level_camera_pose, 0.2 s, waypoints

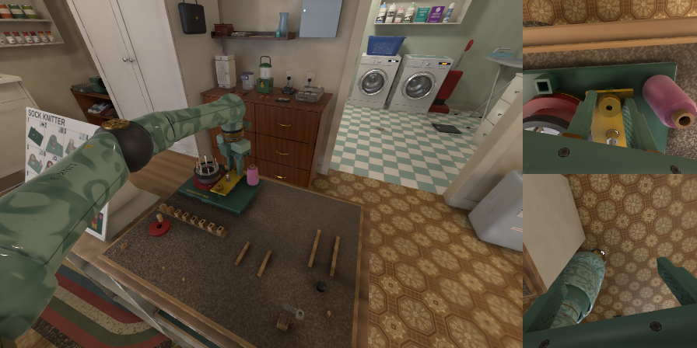R 447 237 24, 0 100 -1, 91 0 -41, 110. L -89 400 553, 0 100 0, 75 0 -66, 32. Base. Camera 469, 0 60 80, 100 0 0
R612559256500600499591500459110 L478600388500600500575500434032 B500500500

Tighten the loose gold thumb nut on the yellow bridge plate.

L478600388500600500597500478033
